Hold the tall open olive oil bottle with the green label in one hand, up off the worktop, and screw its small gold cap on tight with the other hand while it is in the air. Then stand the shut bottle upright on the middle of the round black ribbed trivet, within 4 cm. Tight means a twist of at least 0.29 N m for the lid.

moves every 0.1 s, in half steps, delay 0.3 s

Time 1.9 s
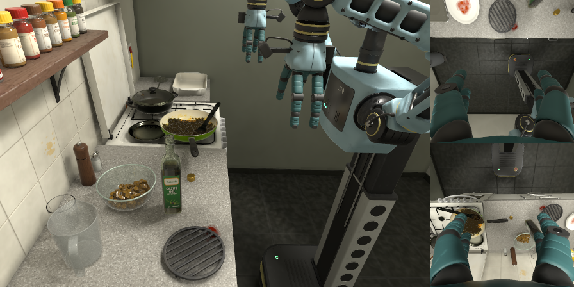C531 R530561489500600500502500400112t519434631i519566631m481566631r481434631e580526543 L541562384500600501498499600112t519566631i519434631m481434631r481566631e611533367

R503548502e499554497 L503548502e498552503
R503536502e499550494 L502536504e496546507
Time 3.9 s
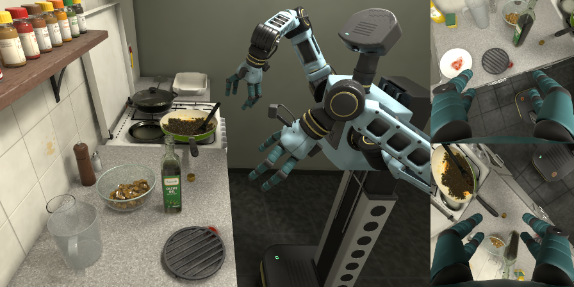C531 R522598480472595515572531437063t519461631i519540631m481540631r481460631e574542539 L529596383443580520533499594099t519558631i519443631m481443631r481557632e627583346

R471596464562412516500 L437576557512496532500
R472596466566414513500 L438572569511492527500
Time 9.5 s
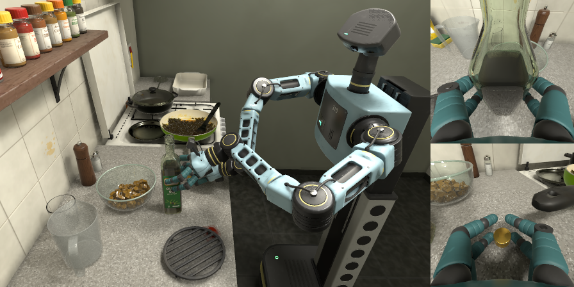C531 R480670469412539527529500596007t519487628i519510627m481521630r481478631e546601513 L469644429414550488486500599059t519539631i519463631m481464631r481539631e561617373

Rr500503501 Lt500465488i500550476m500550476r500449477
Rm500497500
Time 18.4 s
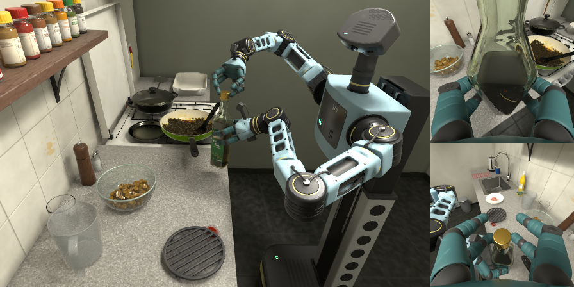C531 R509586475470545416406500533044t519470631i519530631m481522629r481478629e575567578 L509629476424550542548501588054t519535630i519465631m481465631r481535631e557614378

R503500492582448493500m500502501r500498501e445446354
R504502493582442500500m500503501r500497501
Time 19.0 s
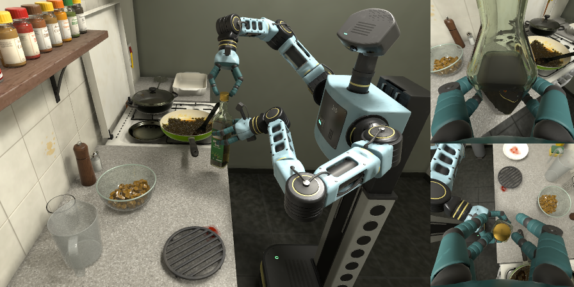C531 R509588475501590456400497493044t519470631i519530631m481525631r481475631e563554547 L509629476424550542548500588054t519535630i519465631m481465631r481535631e557614378

R504508501540460513500
R503506502525476510500
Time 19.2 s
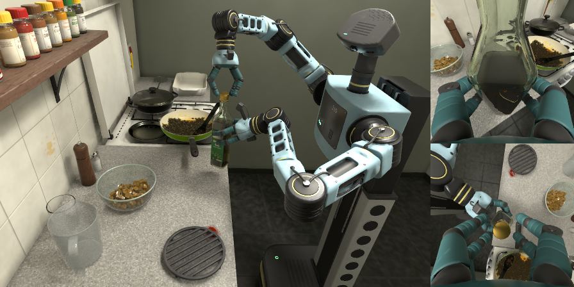C531 R509588475504597476403498474044t519470631i519530631m481528631r481472631e561553537 L509629476424550542548500588054t518535630i519465631m481465631r481535631e557614378

hold
R503500502
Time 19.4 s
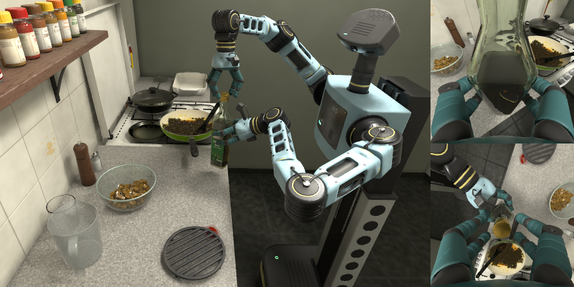C531 R509589475503600492409499459044t519470631i519530631m481530631r481471631e561553531 L509629476424549542548500588054t519535630i519465631m481465631r481535631e557614378

hold
R504498501500500500500
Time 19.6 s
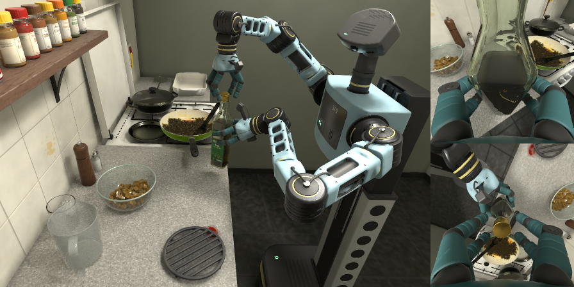C531 R509590475501600499412500453044t519470631i519530631m481530631r481470631e561553529 L509629476424549542548500588054t519535630i519465631m481465631r481535631e557614378

hold
hold
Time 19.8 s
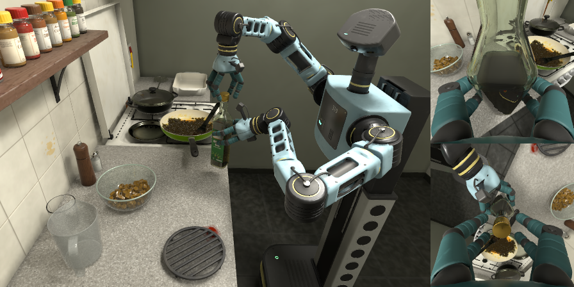C531 R509590475500600500412500452044t519470631i519530631m481530631r481470631e561553529 L509629476424550542548500588054t519535630i519465631m481465631r481535631e557614378

Rt500505500i500495500m500495500r500505500
hold
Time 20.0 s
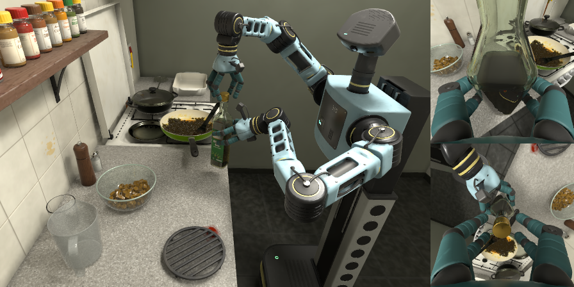C531 R509590475500600500412500452044t519470631i519530631m481530631r481470631e561553529 L509629476424550542548500588054t519535630i519465631m481465631r481535631e557614378

Rt500505500i500495500m500495500r500505500
Rt500505500i500495500m500495500r500505500
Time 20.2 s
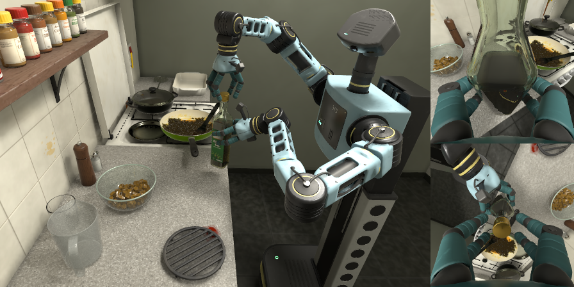C531 R509590475500600500412500452044t519470631i519530631m481530631r481470631e561553529 L509629476424549542548500588054t519535630i519465631m481465631r481535631e557614378

Rt500505500i500495500m500495500r500505500
Rt500505500i500495500m500495500r500505500
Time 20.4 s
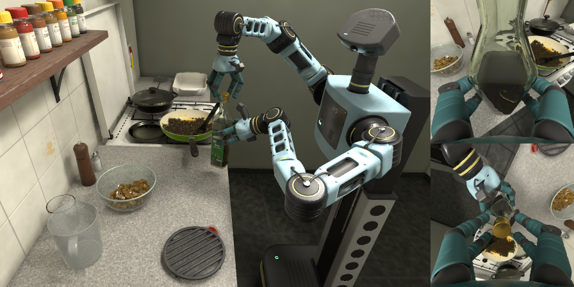C531 R509590475500600500412500452036t519474631i519526631m481526631r481474631e561553529 L509629476424550542548500588054t519535630i519465631m481465631r481535631e557614378

Rt500505500i500495500m500495500r500505500
Rt500505500i500495500m500495500r500505500
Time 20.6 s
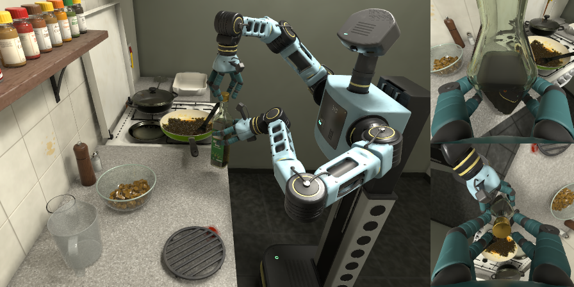C531 R509590475500600500412500452031t519477631i519524631m481524631r481476631e561553529 L509629476424550542548500588054t519535630i519465631m481465631r481535631e557614378

Rt500505500i500495500m500495500r500505500
Rt500505500i500495500m500495500r500505500
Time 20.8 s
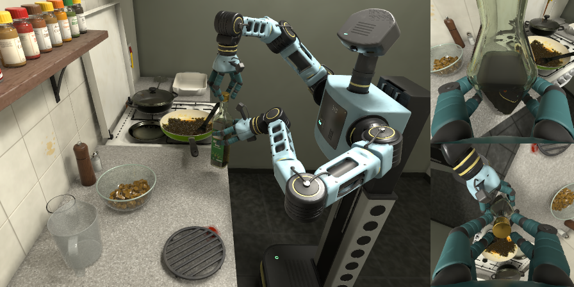C531 R509590475500600500412500452025t519480631i519521631m481521631r481479631e561553529 L509629476424549542548500588054t519535630i519465631m481465631r481535631e557614378

Rt500505500i500495500m500495500r500505500
Rt500505500i500495500m500495500r500501500
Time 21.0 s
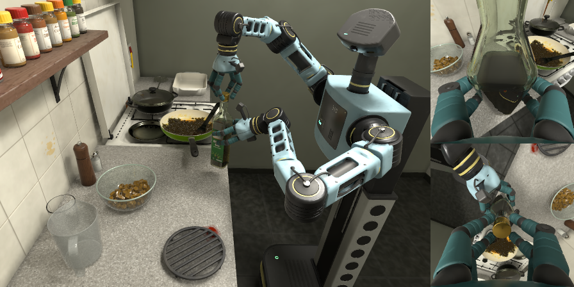C531 R509590475500600500412500452019t519483631i519518631m481518631r481482631e561553529 L509629476424550542548500588054t519535630i519465631m481465631r481535631e557614378

Rt500506500i500495500m500501500r500499500
Rt500500499i500495500m500501500
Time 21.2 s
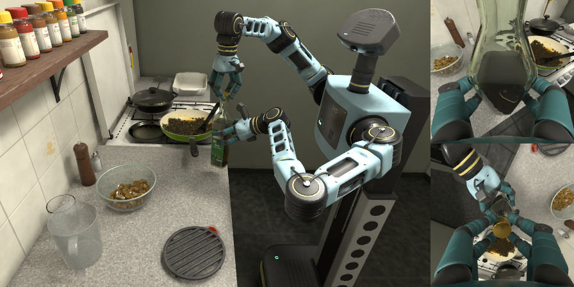C531 R509590475500600500412500452013t519486631i519515631m481515631r481484631e561553529 L509629476424549542548500588054t519535630i519465631m481465631r481535631e557614378

Rt500503498i500497498m500495498r500505498
Rt500506497i500492496m500488496r500511496 L504496501499500502500
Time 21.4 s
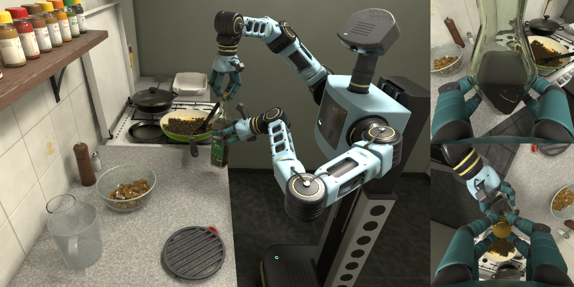C531 R509590475500600500412500452009t519488632i519513631m481514632r481485631e561553529 L509629476424549542548500588054t519535630i519465631m481465631r481535631e557614378

Rt500508497i500491495m500487495r500513495
Rm500489496r500511496 L504496501
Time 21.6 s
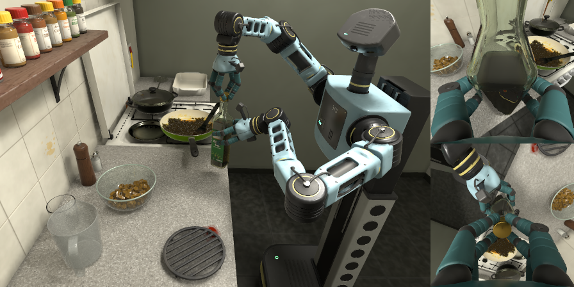C531 R509590475500600500412500452007t519488631i519511632m481515631r481484631e561553529 L509629476424550542548500588054t519535630i519465631m481465631r481535631e557614378

Ri500492497
hold
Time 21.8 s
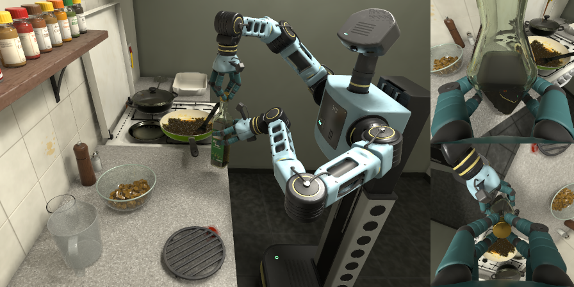C531 R509590475500600500412500452005t519490631i519510631m481513631r481486631e561553529 L509629476424549542548500588054t519535630i519465631m481465631r481535631e557614378

hold
hold
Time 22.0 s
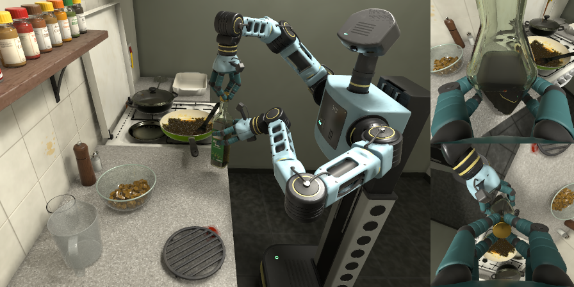C531 R509590475500600500412500452003t519490631i519510630m481513631r481486631e561553529 L509629476424549542548500588054t519535630i519465631m481465631r481535631e557614378

hold
R505498503
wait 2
R503498502
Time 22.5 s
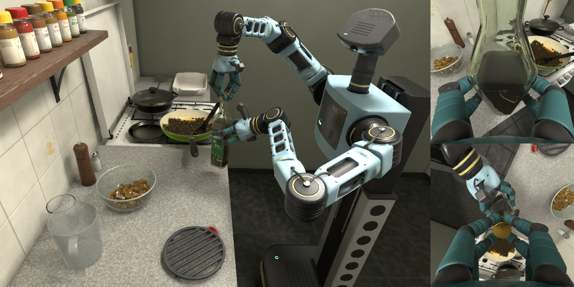C531 R509590475500600500412500452003t519490630i519510630m481513631r481486631e561553529 L509629476424549542548500588054t519535630i519465631m481465631r481535631e557614378

hold
hold
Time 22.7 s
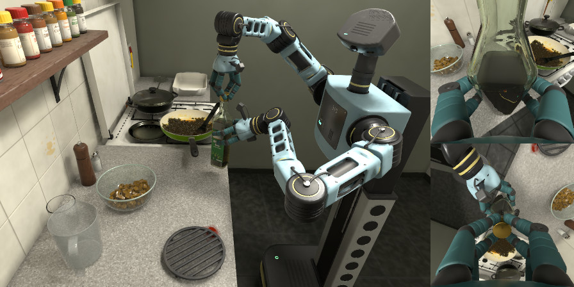C531 R509590475500600500412500452003t519490630i519510630m481513631r481486631e561553529 L509629476424549542548500588054t519535630i519465631m481465631r481535631e557614378

hold
R503498502500504500500
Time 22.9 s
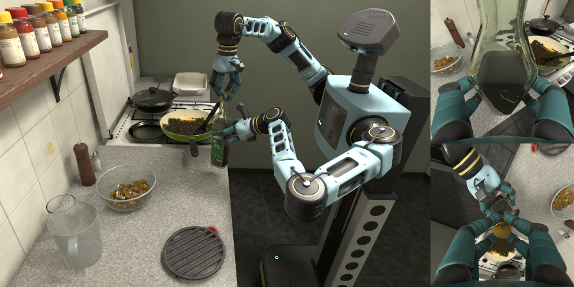C531 R509590476500600500412500452003t519490630i519510630m481513631r481486631e561553529 L509629476424549542548500588054t519535630i519465631m481465631r481535631e557614378

R503500502500514500500
R504502501500534500500
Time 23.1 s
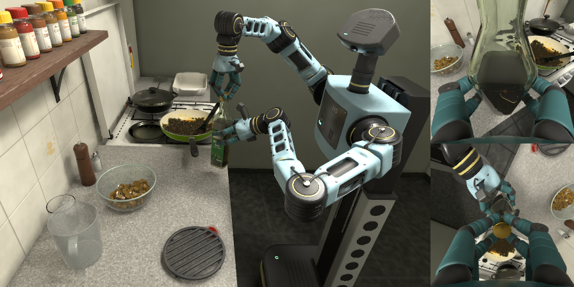C531 R509590476500600500412500452003t519490630i519510630m481513631r481486631e561553529 L509629476424549542548500588054t519535630i519465631m481465631r481535631e557614378

R504502501500558500500
R504502501500584500500
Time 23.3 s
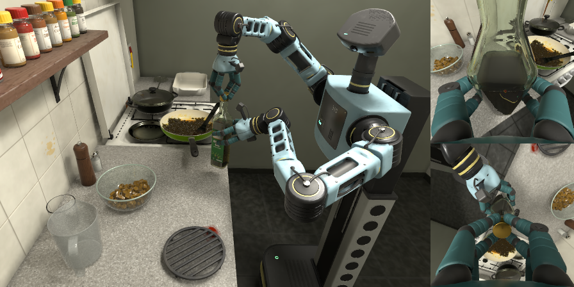C531 R509590476500600500411500454003t519490630i519510630m481513631r481487631e561553529 L509629476424550542548500588054t519535630i519465631m481465631r481535631e557614378

R504502501500608500500i500491496m500489496r500511496
R504502501500626500500t500507497i500490495m500487495r500512495
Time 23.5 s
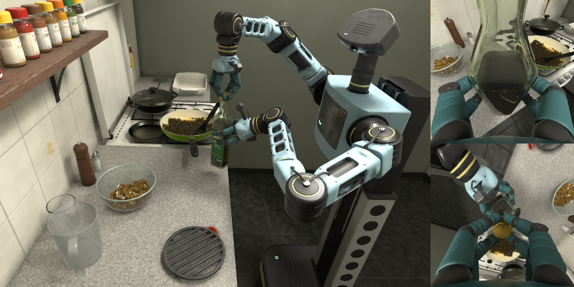C531 R509590476500600500406500467003t519491630i519510630m481513631r481487631e562552529 L509629476424550542548500588054t519535630i519465631m481465631r481535631e557614378

R503502502502636501500t500508497i500488495m500486495r500514495
R503500502502640501500t499508497i500488495m500485494
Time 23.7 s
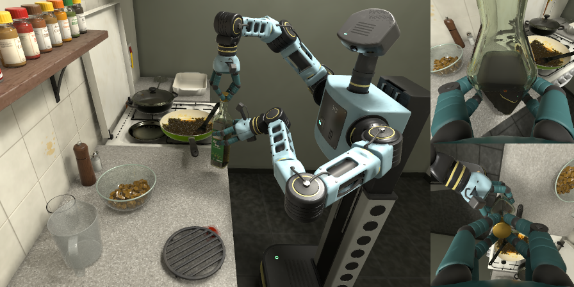C531 R509590475501600500400501496003t519491630i519510630m481513631r481487631e562552529 L509629476424550542548500588054t519535630i519465631m481465631r481535631e557614378

R504500501501640503500t499507497r500514494
R504500501499640502500
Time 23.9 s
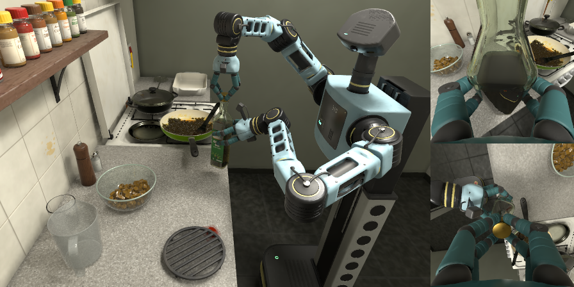C531 R509591476501600500406501534000t519492630i519508630m481512631r481487631e563551528 L509629476424549542548500588054t518535630i519465631m481465631r481535631e557614378

R506500502499640502500
R503500502500640500500 Lt500468491i500550474m500550474
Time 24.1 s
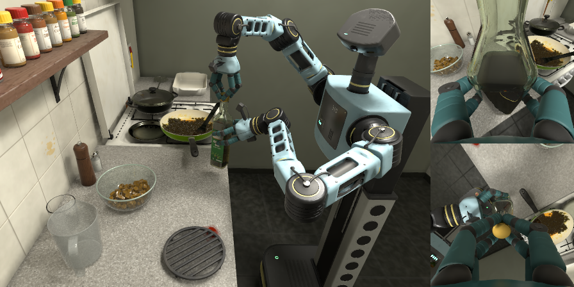C531 R509591476500600500427500569000t519493630i519508630m481512631r481486631e564550527 L509629476424549542548500588054t518535630i519465631m481465631r481535631e557614378

R503500502500640500500
R504500501500640500500
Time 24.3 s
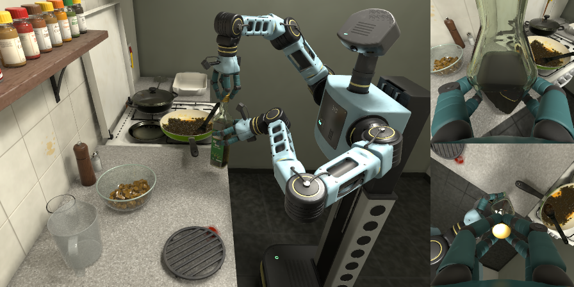C531 R509591476500600500461500592000t519493630i519508630m481512631r481487631e565549527 L509629476424549542548500588054t518535630i519465631m481465631r481535631e557614378

R504502501502640501500
R504500501502640501500
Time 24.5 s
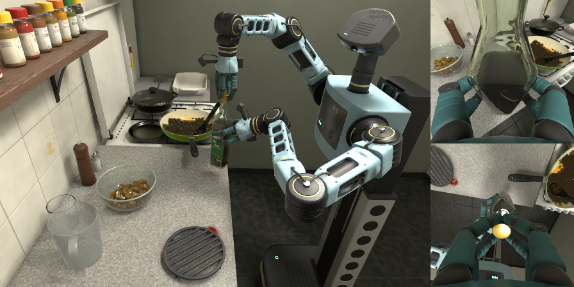C531 R509591476500600500501500600000t519493630i519508630m481512631r481487631e566548526 L509629476424549542548500588054t518535630i519465631m481465631r481536631e557614378

R504500501500640500500
R504500501500638500500
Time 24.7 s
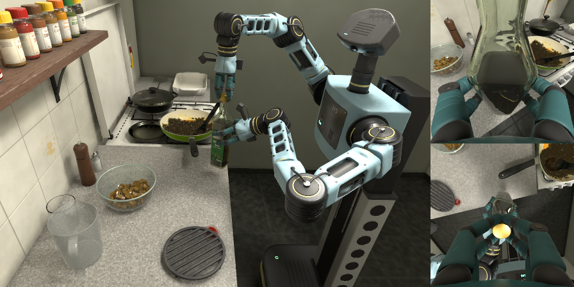C531 R509591476500600500541500591000t519493630i519508630m481512631r481487631e567547525 L509629476424549542548500588054t518535630i519465631m481465631r481536631e557614378

R504500501500638500500
R503500499502640501500
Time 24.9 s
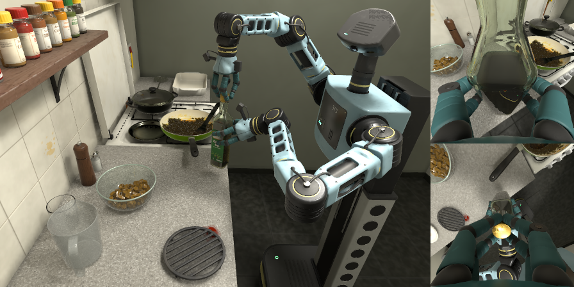C531 R509591476500600500574500567000t519493630i519508630m481512631r481487631e569546523 L509629476424549542548500588054t518535630i519465631m481465631r481536631e557614378

R503502499502640501500
R504502501502636501500
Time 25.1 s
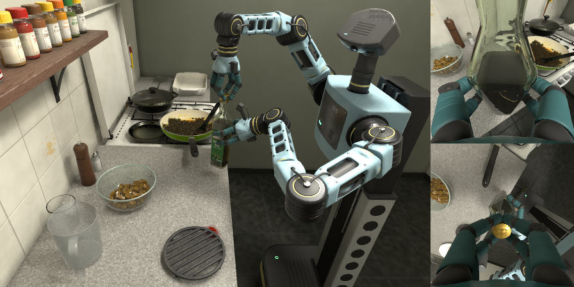C531 R509591476501600500594500533000t519493630i519508630m481512631r481487631e570545522 L509629476424549542548499588054t518535630i519465631m481465631r481536631e557614378

R504500501500628500500
R503500502500612500500
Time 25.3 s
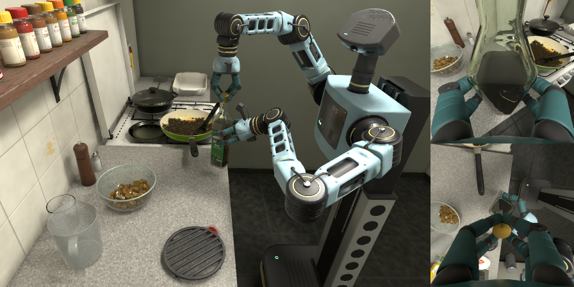C531 R509591476500600500600500492000t519493630i519508630m481512631r481487630e571544520 L509629476424549542548499588054t518535630i519465631m481465631r481536631e557614378

R503500502500586500500
R503500502500564500500
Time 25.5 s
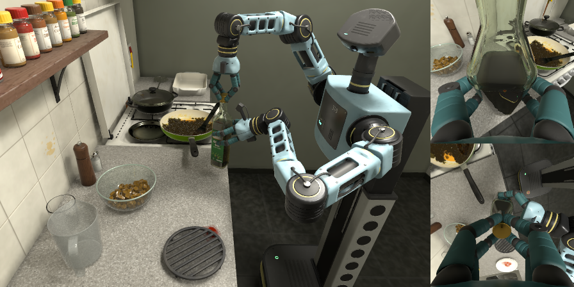C531 R509591476500600500589500455000t519493630i519508630m481512631r481487630e573544519 L509629476424549542548499588054t518535631i519465631m481465631r481536631e557614378

R503502502500550500500
R504502501500546500500
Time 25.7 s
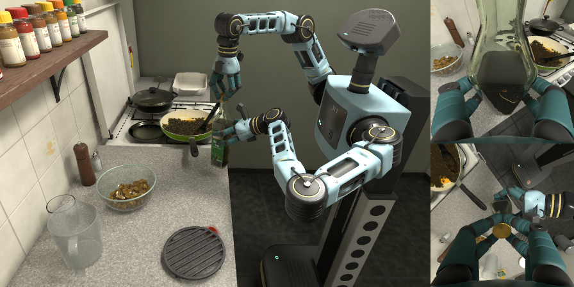C531 R509591476500600500573500432000t519493630i519508630m481512631r481487630e573543518 L509629476424549542548499587054t518535631i519465631m481465631r481536631e557614378

R504502501500544500500
R504500501500540500500
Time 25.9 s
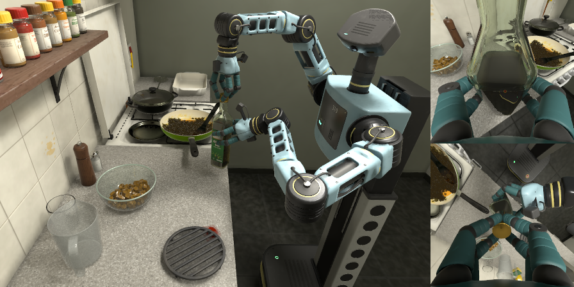C531 R509591476500600500561500421000t519493630i519507629m481512631r481488630e574543517 L509629476424550543549499587054t518535631i519465631m481465631r481536631e557614378

R503500502500532500500
R503500502500524500500
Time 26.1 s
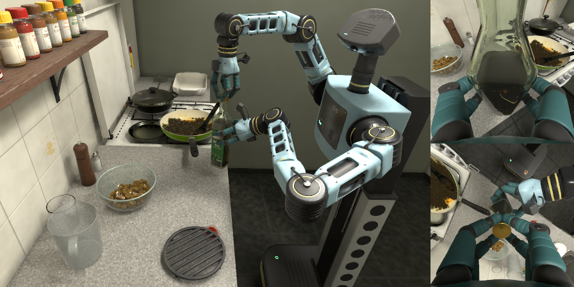C531 R509591476500600500551500414000t519492630i519507629m481512631r481488630e574543516 L509629476424550543549500587054t518535631i519465631m481465631r481536631e557614377

R503500502500520500500
R503500502500518500500
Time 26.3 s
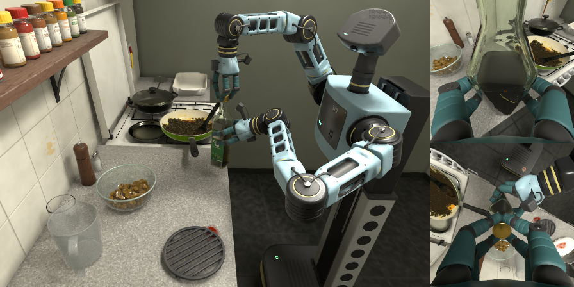C531 R509591476500600500542500409000t519492630i519507629m481512631r481489630e574543516 L509629476424549543549500587054t518535631i519465631m481465631r481536631e557614377

R504500501500516500500
R504498501500500500500 L504496501500500500500
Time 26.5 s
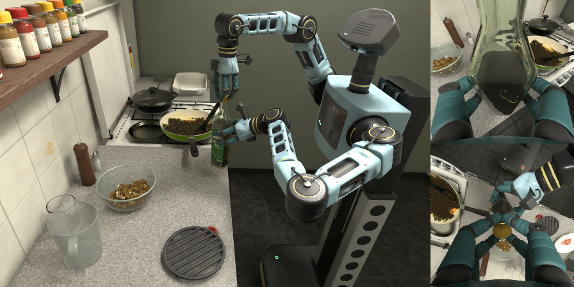C531 R509591476500600500537500407000t519492630i519507629m481512631r481490629e574543516 L509629476424549543549500587054t518535631i519465631m481465631r481536631e557614377

hold
hold
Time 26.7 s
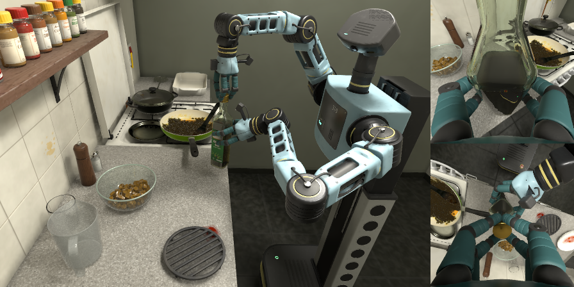C531 R509591476501600500533500405000t519492630i519507629m481512631r481490629e574543516 L509629476424549543549500587054t518535631i519465631m481465631r481536631e557614377

hold
hold
